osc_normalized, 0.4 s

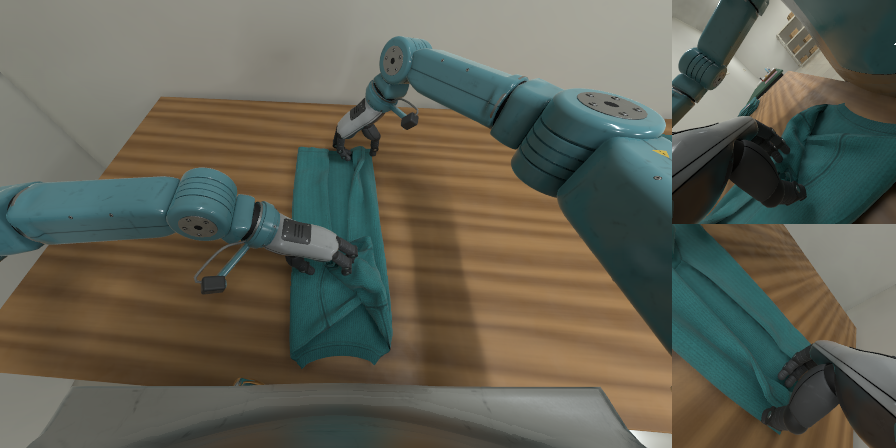R 641 -56 35, 11 -21 -97, 5 98 -20, 45, tips 15 16 124, 21 76 125, 4 75 125. L 340 17 46, 0 -21 -98, -1 98 -21, 46, tips 15 -16 125, 22 -79 126, 3 -76 126. Base. Head 0 58. Camera 172 0 464, 53 0 -85, 0 -100 0

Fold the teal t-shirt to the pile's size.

[0.001, 0.010, 0.029, 0.119, 0.008, -0.014, 0.01, 0.000, 0.000, 0.000, -0.002, -0.007, 0.000, -0.003, -0.006, 0.000, -0.002, 0.003, 0.029, 0.118, 0.001, 0.000, -0.08, 0.000, 0.000, 0.000, 0.000, 0.000, 0.000, 0.000, 0.000, 0.000, 0.000, 0.000, 0.000, 0.000, 0.000]
